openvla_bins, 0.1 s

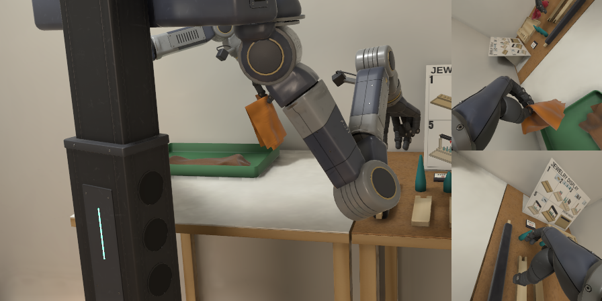R 378 -5 1465, 7 97 24, 63 -22 74, 80, tips 15 -1 125, 24 94 125, 6 94 125, -10 40 66, -21 39 60. L 122 -149 1838, 15 87 48, -95 -1 33, 0, tips 13 -36 124, 23 -50 125, 5 -52 125, -10 -43 56, -22 -42 51. Base. Camera 1281, -7 -97 -24

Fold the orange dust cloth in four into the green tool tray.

128 128 128 128 128 128 211 128 128 128 128 128 128 128 128 128 128 128 128 128 128 128 128 128 128 128 128 128 0 128 128 128 128 128 128 128 128 128 128 128 128 128 128 128 128 128 128
